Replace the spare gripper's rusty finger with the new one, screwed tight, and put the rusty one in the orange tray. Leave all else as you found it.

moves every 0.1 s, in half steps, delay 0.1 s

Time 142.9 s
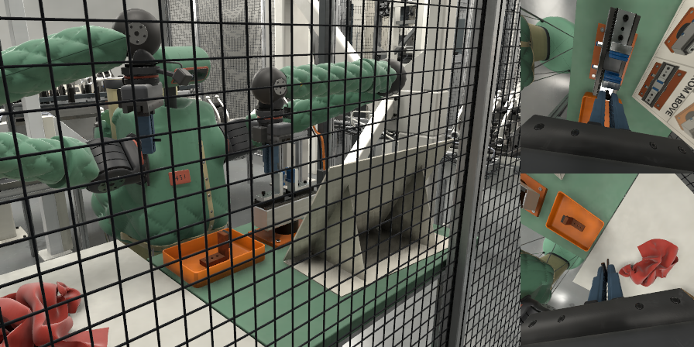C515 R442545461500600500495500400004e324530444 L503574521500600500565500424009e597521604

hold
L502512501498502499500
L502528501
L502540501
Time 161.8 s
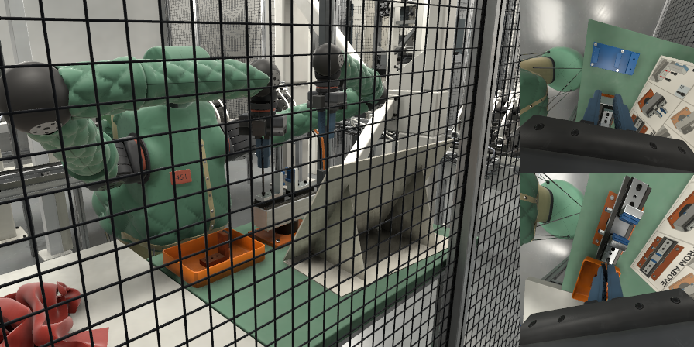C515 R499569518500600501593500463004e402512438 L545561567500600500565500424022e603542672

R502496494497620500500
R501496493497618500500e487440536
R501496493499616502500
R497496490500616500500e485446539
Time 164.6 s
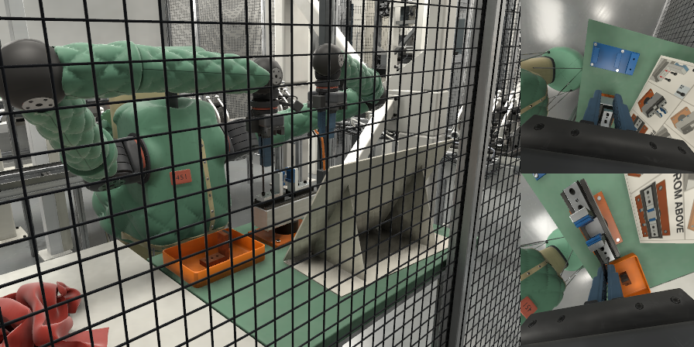C515 R500568518500600500554500416004e400507441 L546561567500600500565500424022e603542672

R489498504500386500500e521552476
R490498503500398500500e513538483
R490498503500398500500e513542483
R489498501500394500500e519554479
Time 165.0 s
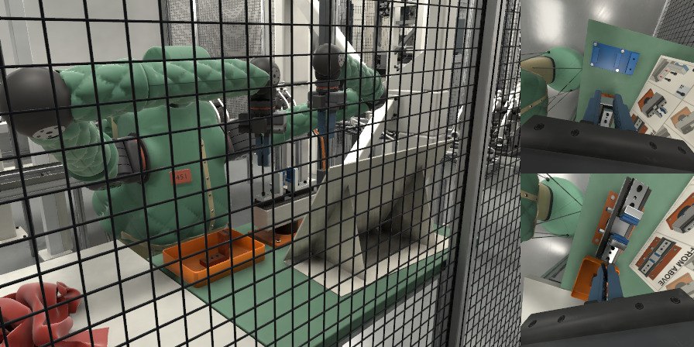C515 R498568518500600500599500485004e403517436 L546561566500600500565500424022e603542672

R488498499500386500500e520562477
R489498494500384500500e522564479
R492498494500386500500e522562482
R492498494500388500500e522562484
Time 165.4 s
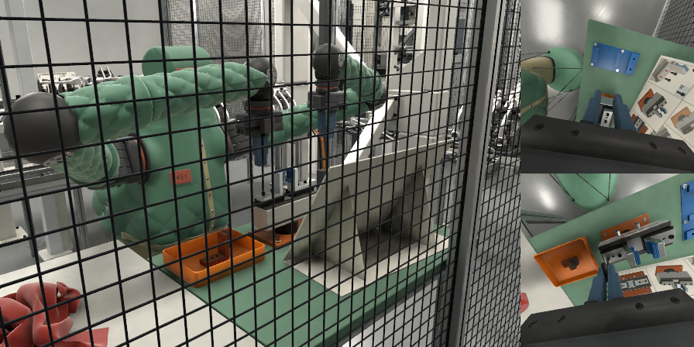C515 R497568518500600500578500563004e406528432 L545561566500600500565500424022e603542672

R495498496499392502500e524558486
R498498496499412502500
R496498495500430500500
R495498496500454500500e508528493
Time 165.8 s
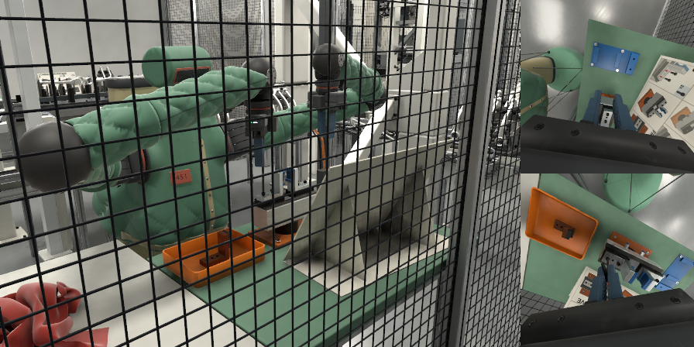C515 R496568517500600500511500599004e411539429 L546561567500600500565500424022e603542672

R497498498500470500500
R497504500500484500500
R497510500
hold
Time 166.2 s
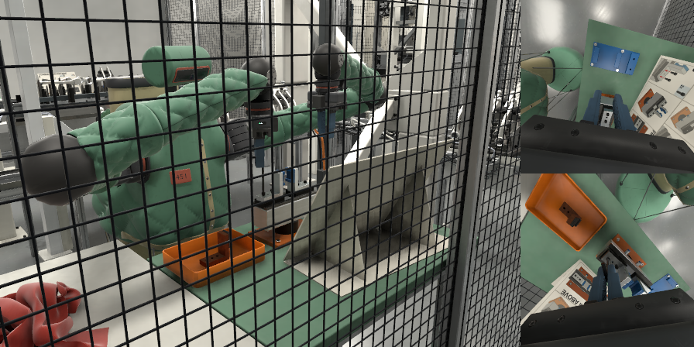C515 R496569516500600500486500599004e412543428 L545561567500600500565500424022e603542672

R497500500
hold
hold
R498498503500548500500e492480504
R497496508500594500500
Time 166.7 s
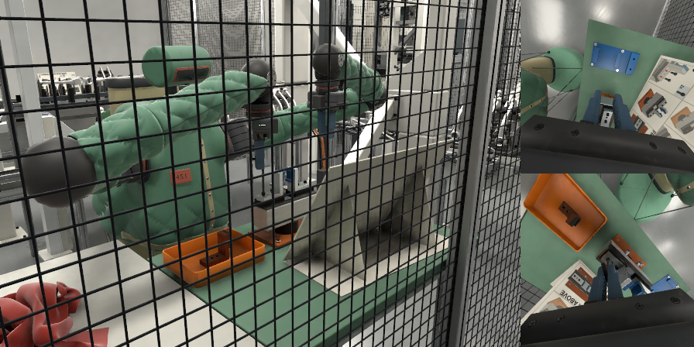C515 R496570516500600500490500600004e412543428 L545561566500600500565500424022e603542672

R497496510498610499500e484452511
R499496507500612500500e485450513
R501496506500612500500
R502496504500612500500e486450515
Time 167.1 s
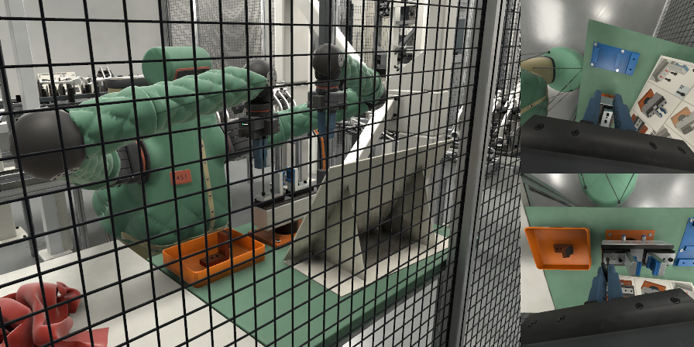C515 R497570518500600500568500574004e408532431 L545561567500600500565500424022e603542672

R505496504500612500500
R506496502500614500500e487450517
R504496501498616499500
R504496498498616499500e484448521
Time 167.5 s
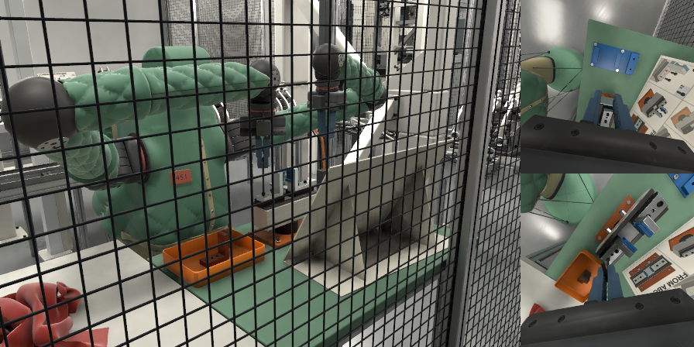C515 R498570518499600500600501497004e405520435 L545561566500600500565500424022e603542672

R504496498498618499500
R502496497498618499500e485446526
R502496494498616499500
R501496493500616500500e482448529
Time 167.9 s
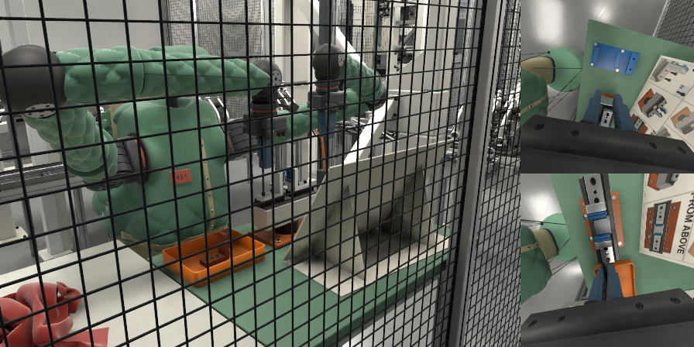C515 R500570518500600500560500420004e401508440 L545561566500600500565500424022e603542672

R499496492500618500500
R497496490499618502500e485444536
R495496491499618502500e484440541
R492496494497616500500e484442543
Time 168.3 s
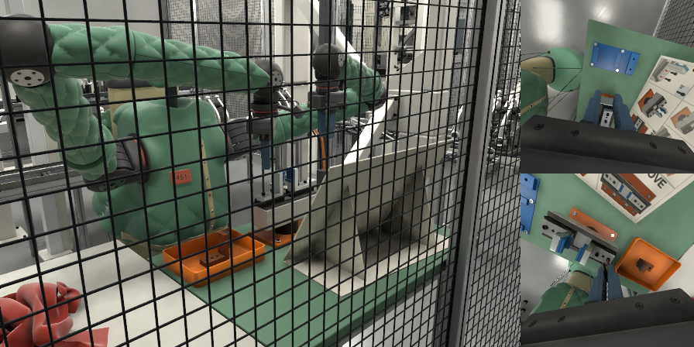C515 R500570516500600501475501403004e396495448 L545561567500600500565500424022e603542672

R491496495497616500500e486442547
R491496495499616502500e488440551
R489496494502618501500e489438557
R487496497500620500500e490436563
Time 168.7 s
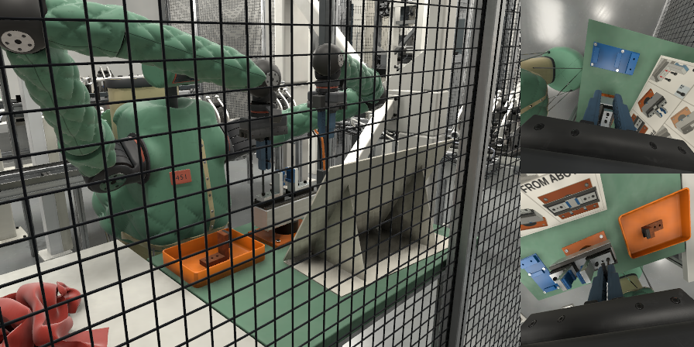C515 R499570515500600500410500457004e390482458 L545561567500600500565500424022e603542672

R487496500499620502500e494434574
R489496501499616502500e499434580
R492492501499570502500e505472536
R497488500499508502500e509522472
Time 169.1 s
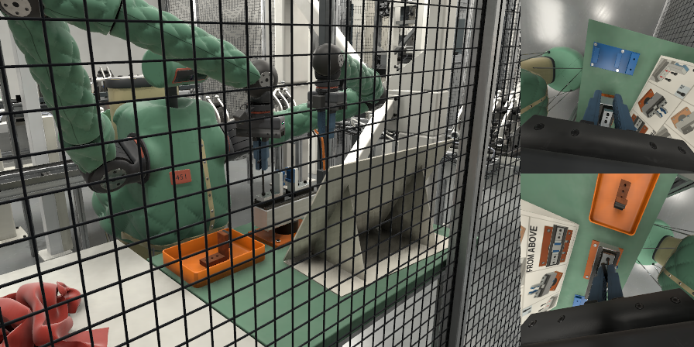C515 R497570515501600500408500540004e386467474 L545561567500600500565500424022e603542672

R500492497500448500500e517558429
R504496495500408500500e523568422
R504498501500388500500
R505498506500382500500e531572433
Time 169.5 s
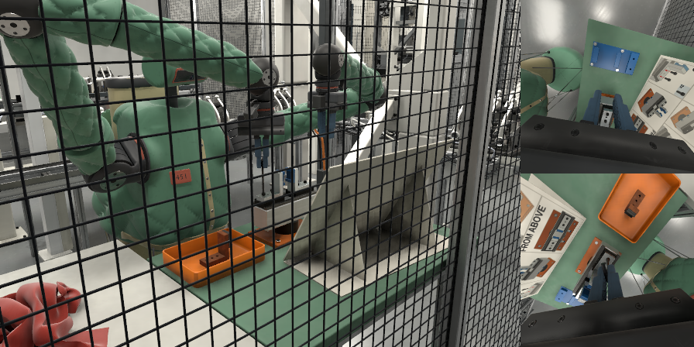C515 R498568514500600500400500495004e388476464 L545561566500600500565500424022e603542671

R505496506500384500500e530566442
R505496506500382500500e531568443
R502498507500384500500e532566449
R501500506502384501500
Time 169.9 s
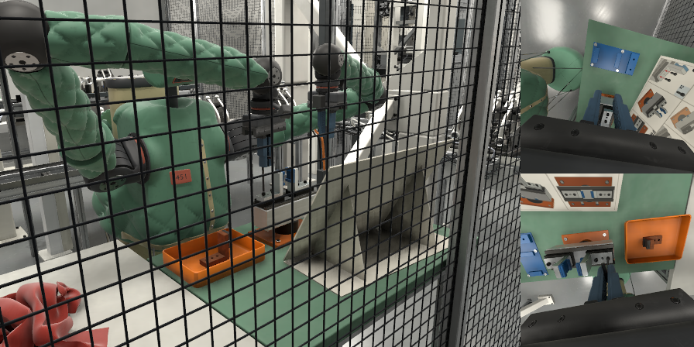C515 R500568515500600500441500420004e393490452 L546561567500600500565499424022e603542672

R501500506502384501500e530564458
R497498508501384498500
R495496509501382498500e530562465
R494498508500382500500e530560468
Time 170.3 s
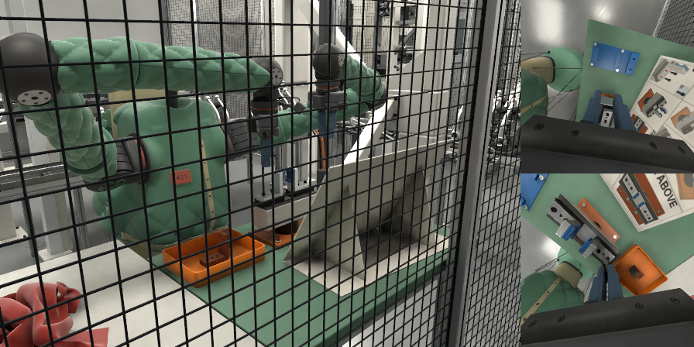C515 R500568517500600500525500403004e398503443 L546561566500600500565500424022e603542672

R491498508500384500500e529560472
R491500508500384500500e526562472
R492498504500390500500e519542482
R490498503500398500500e514536485
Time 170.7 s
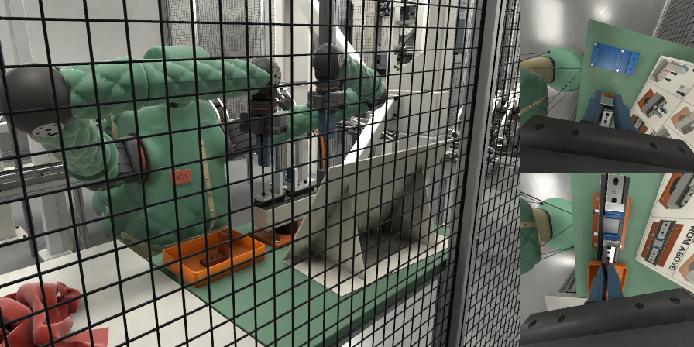C515 R499568518500600500590500457004e403515437 L546561566500600500565500424022e603542672

R489498501500398500500e516546482
R490500500500390500500e522558479
R490498497500386500500e522562479
R490498497500386500500e523566480
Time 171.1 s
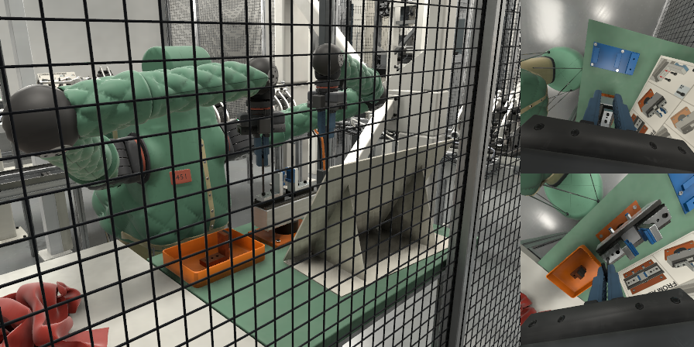C515 R497568518500600500593500536004e406523433 L545561567500600500565500424022e603542672

R491498495500390500500e522560484
R494498495499390502500e522558484
R494498495499394502500e523556487
R496498495500410500500e515542491
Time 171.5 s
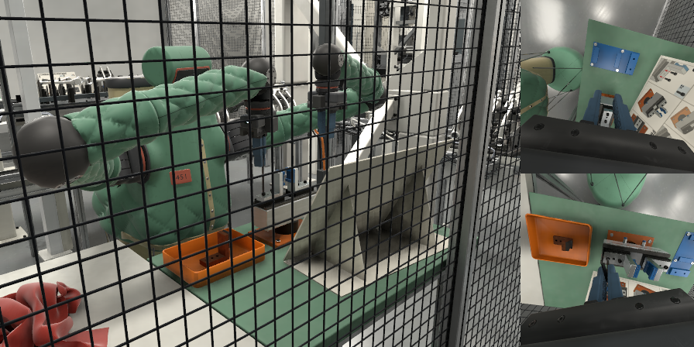C515 R496568517500600500536500593004e409535430 L545561567500600500565500424022e603542672

R498498496500432500500e505522494
R497498498500452500500
R497498498500470500500
R498504499500484500500e502512497
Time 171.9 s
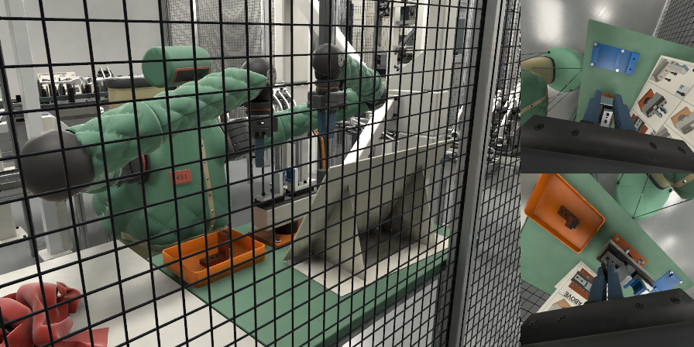C515 R496568516500600500490500600004e411541429 L545561567500600500565500424022e603542672

R497510500
hold
hold
R497498500500508500500
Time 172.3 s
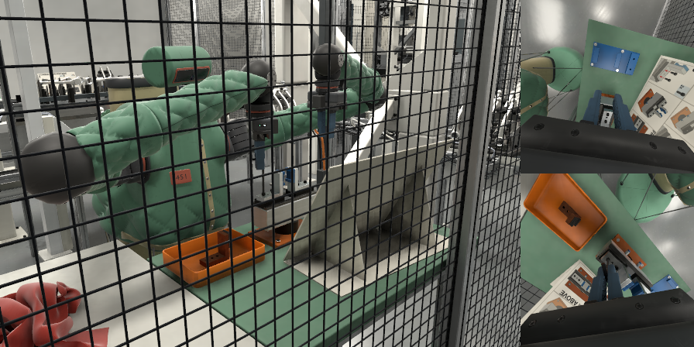C515 R496570516500600500486500599004e411542428 L545561567500600500565500424022e603542672

R496498505500548500500
R497496508500590500500e487462507
R498496506500606500500e483450512
R499496507500614500500
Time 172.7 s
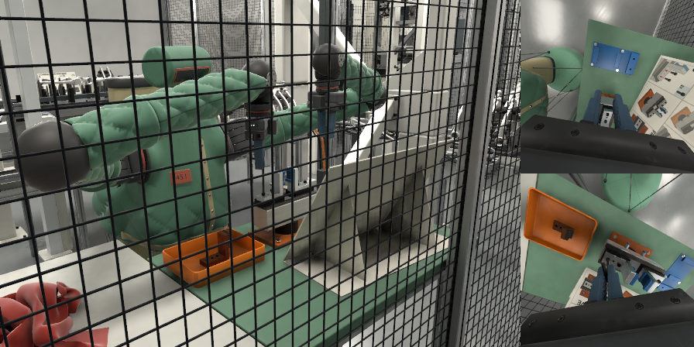C515 R496570517500600500531500595004e410537429 L545561566500600500565500424022e603542672

R501496506500612500500e487454513
R501496506500612500500
R502496504500614500500e488450519
R505496504500618500500
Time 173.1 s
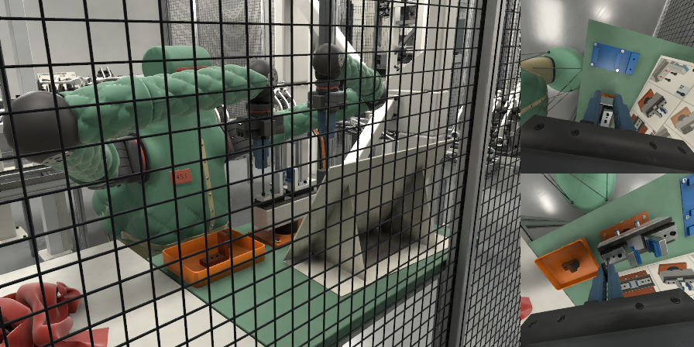C515 R497570518500600500592500540004e406526432 L546561566500600500565500424022e603542672

R504496501500618500500e487446523
R506496499500618500500
R504496498498616499500e488448526
R504496495498618499500
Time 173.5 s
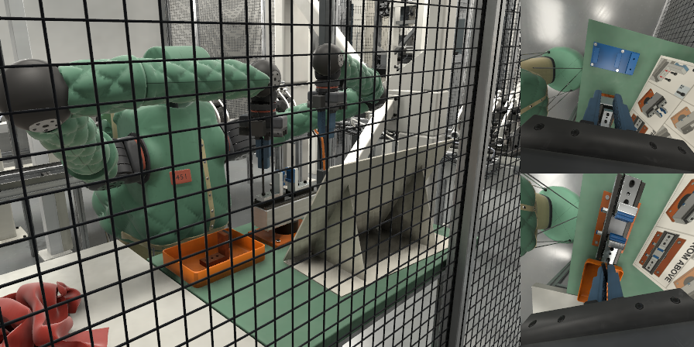C515 R499570518500600501589501454004e402513437 L545561567500600500565500424022e603542672

R502496491500616500500e485448529
R499496492500618500500e484442533
R498496493497618500500
R496496492499618502500e488444539
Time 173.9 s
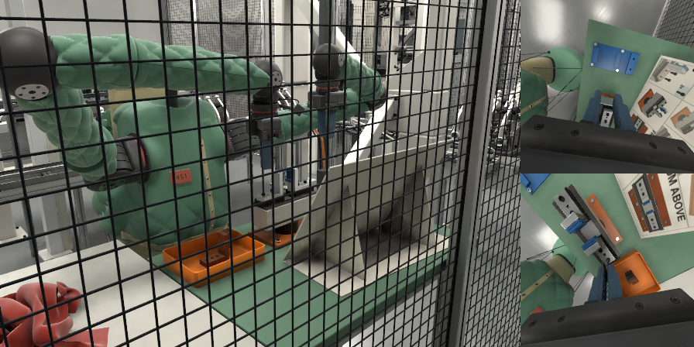C515 R500570517501600501520501402004e397501444 L545561566500600500565500424022e603542672

R496496492499618502500e485442542
R493496492499618502500e486440547
R492496494499616502500e486440550
R491496495499620502500e488438554
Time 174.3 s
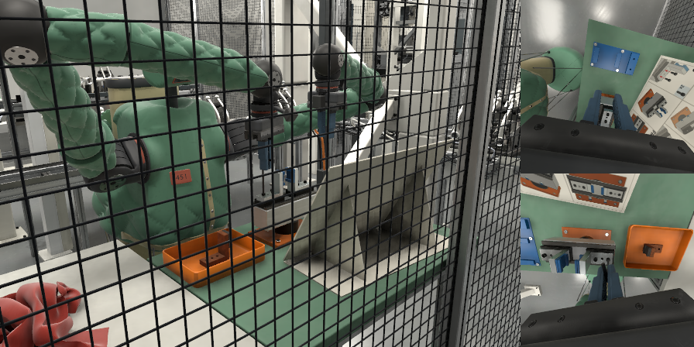C515 R500570515500600501437501422004e393488453 L545561567500600500565500424022e603542672

R490496497499620502500e489436560
R487496497500618500500e490436565
R487496500498616499500e494436574
R489496501499614502500e500438578
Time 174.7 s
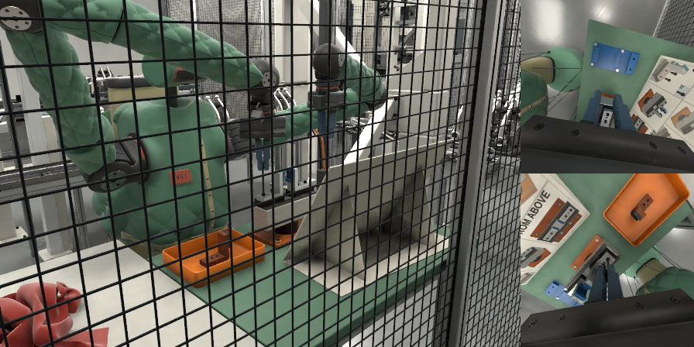C515 R498570514501600501400501502004e388473467 L546561567500600500565500424022e603542672

R492492501499570502500e507472536
R497488500499506502500e509522472
R500490497500448500500e517558429
R505496494502408501500e524572417
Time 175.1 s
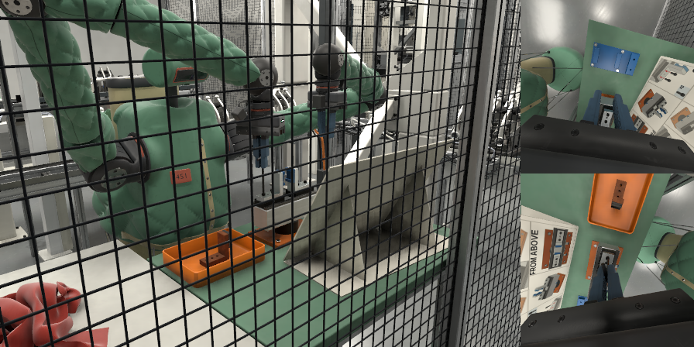C515 R497569515500600500406500534004e386467474 L546561567500600500565499424022e603542672

R506498499500386500500e527572422
R506498505500382500500
R504496508500382500500e532570436
R502498507500384500500e530566442
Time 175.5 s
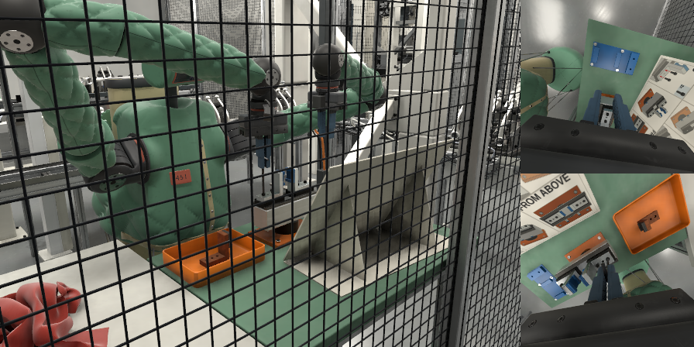C515 R499568515500600500412500453004e390482459 L545561566500600500565500424022e603542672

R501498506501382498500e530566448
R501500506501380498500
R501500508500384500500e532562459
R498498509500384500500
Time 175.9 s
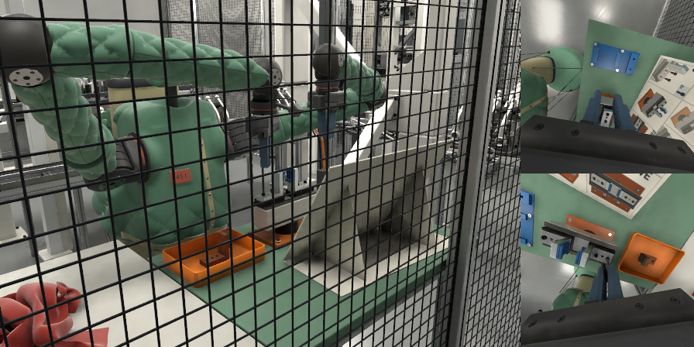C515 R500569516500600500481500402004e395495447 L545561566500600500565500424022e603542672

R497496510500382500500e531564463
R494498508500382500500e528562466
R491498508500382500500e527562468
R489498507500382500500e526564470
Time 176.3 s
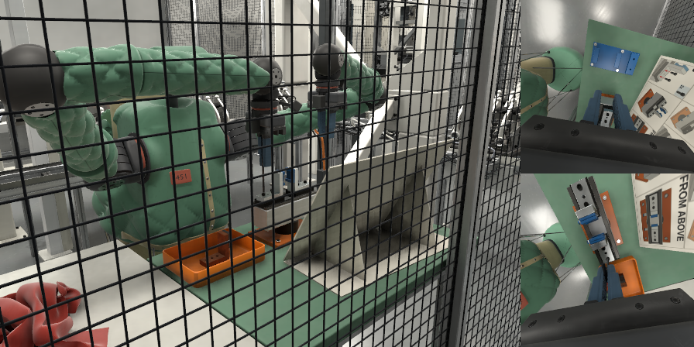C515 R500568518500600500564500423004e400507440 L546561567500600500565500424022e603542672

R490498503500392500500e517544481
R492498501502398501500e514536485
R490498503500398500500
R490500500500390500500e522558479
